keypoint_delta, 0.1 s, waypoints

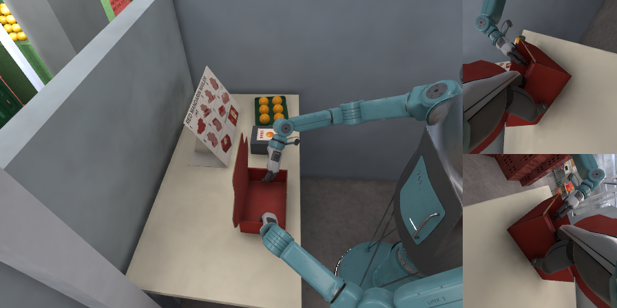R 55 926 697, -38 93 2, -15 -4 -99, 4, tips 15 40 123, 20 59 126, 4 59 126. L 18 925 451, -37 93 9, -16 4 -99, 4, tips 15 -43 121, 20 -62 125, 5 -63 126. Base. Camera 952, -7 74 67, 100 10 0

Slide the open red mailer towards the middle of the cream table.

R499501500502500507501500495t500497500i500503500m500503500 L500502500499500493500500506t500503500i499498500m500496500 B500500500
